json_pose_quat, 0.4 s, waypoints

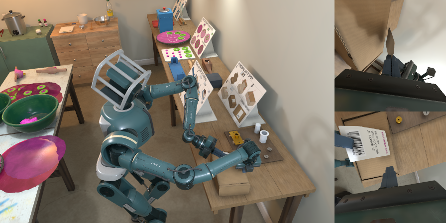R 619 -164 148, 2 30 -95, 99 14 7, 0. L 531 -91 159, 88 -29 -38, 41 6 91, 0. Base. Camera 379 -1034 1156, -10 79 -60, 99 9 -6
{"right": {"position": [0.619, -0.164, 0.148], "rotation": [0.092, -0.644, -0.749, -0.123], "gripper": 0.000}, "left": {"position": [0.531, -0.091, 0.159], "rotation": [0.481, 0.624, 0.548, 0.282], "gripper": 0.000}, "base": [0.000, 0.000, 0.000]}

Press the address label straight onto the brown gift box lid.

{"right": {"position": [0.606, -0.140, 0.133]}, "left": {"position": [0.521, -0.092, 0.134], "rotation": [0.478, 0.621, 0.552, 0.286]}}
